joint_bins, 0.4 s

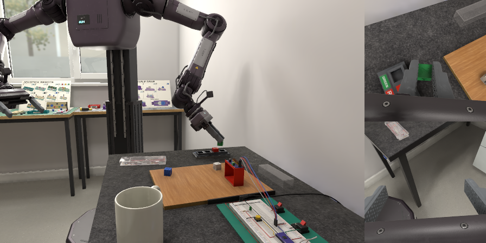R joints 30 72 -76 106 -21 24 -149, 357 -150 919, 13 84 -53, 99 -17 -1, 110. L joints -51 63 -9 103 4 -70 -42, 186 561 824, 0 71 -70, 100 0 0, 19. Torso joints 856. Base. Camera 1080 678 1052, -94 -28 -18, -28 96 0

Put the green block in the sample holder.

128 128 128 128 128 128 128 255 138 75 168 119 103 100 126 0 128 128 128 128
